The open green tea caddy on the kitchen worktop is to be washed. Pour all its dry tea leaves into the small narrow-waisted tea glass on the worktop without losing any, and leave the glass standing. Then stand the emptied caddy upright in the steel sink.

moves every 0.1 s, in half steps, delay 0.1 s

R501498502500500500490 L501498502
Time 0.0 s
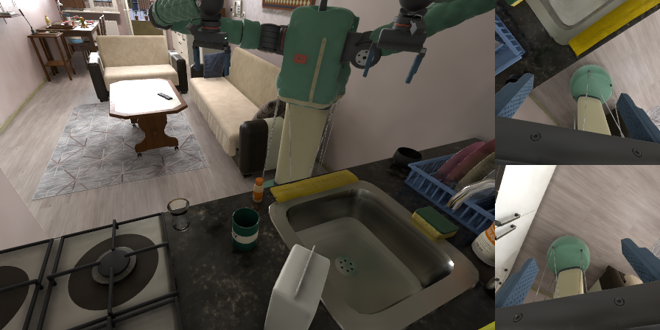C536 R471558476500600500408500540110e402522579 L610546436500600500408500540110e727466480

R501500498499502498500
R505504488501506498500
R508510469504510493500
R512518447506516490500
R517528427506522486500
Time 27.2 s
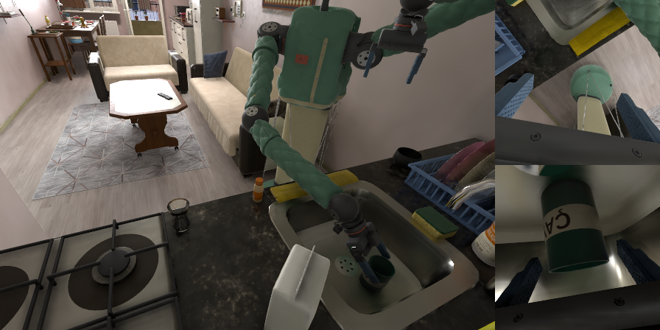C536 R611659351556564448569500573099e511603485 L610546436500600500408500540110e726465480

R486402516
R491400513
R494412510
R496424507
R495444505
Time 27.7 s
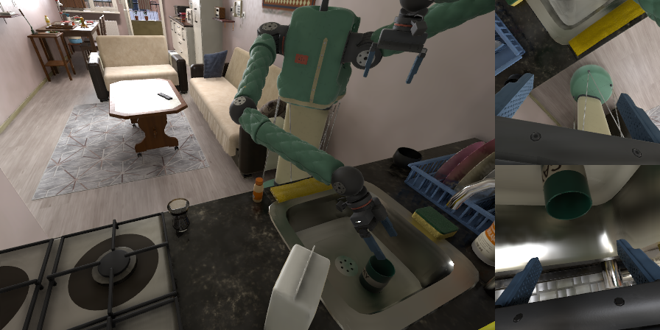C536 R609636353556565448569500573099e500593483 L610546436500600500408500540110e726466480

R499462504
R499476502
hold
hold
R501496504
hold
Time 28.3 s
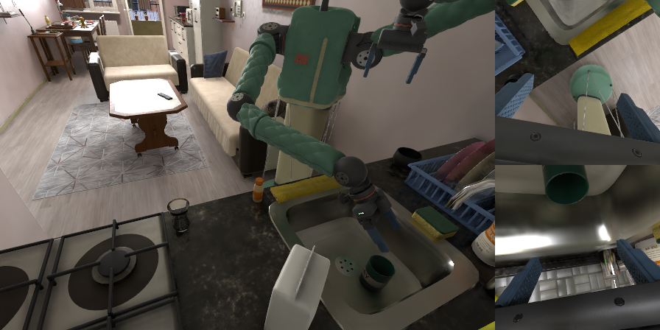C536 R608631353556565448568500573099e499590482 L610546436500600500408500540110e726466480

hold
hold
hold
hold
hold
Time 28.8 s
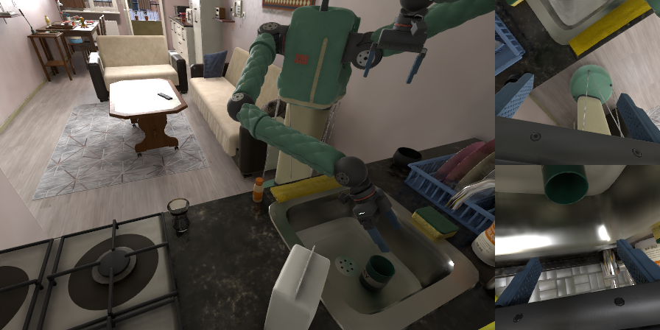C536 R608631353556565448568500573099e499590482 L610546436500600500408500540110e726466480

hold
hold
hold
hold
hold
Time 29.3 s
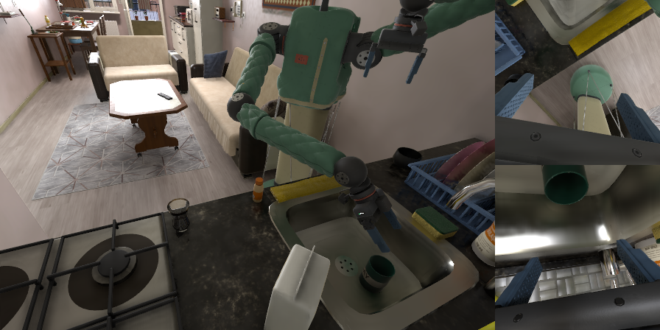C536 R608631353556565448568500573099e499591482 L610546436500600500408500540110e726466480

done
